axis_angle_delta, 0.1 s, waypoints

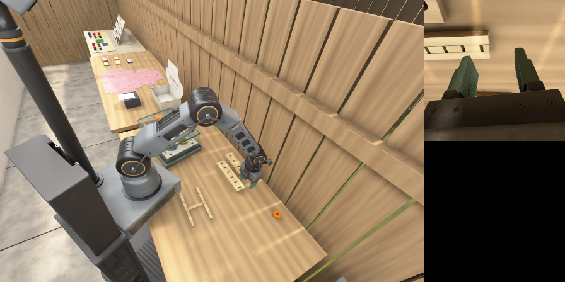R 413 -320 897, 0 1 -100, -29 -96 -1, 54. Base. Camera -200 -493 1691, 62 40 -67, 59 -80 6

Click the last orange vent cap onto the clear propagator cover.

position: -0.6 -9.6 -2.1; rotation: -0.07 -0.02 1.00 3.3
base: 0.0 0.0 0.0
